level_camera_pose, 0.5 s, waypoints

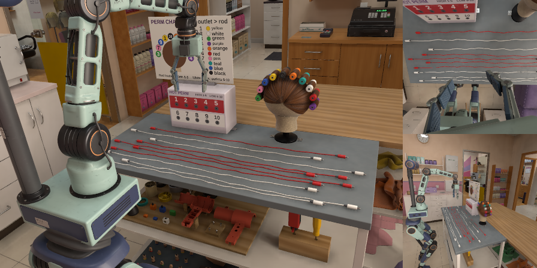R -71 390 1225, -3 100 4, 98 3 -20, 91. Base. Camera 702, -3 43 90, 100 8 0
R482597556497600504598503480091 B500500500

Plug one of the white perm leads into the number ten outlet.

R458613566493599509599505515056
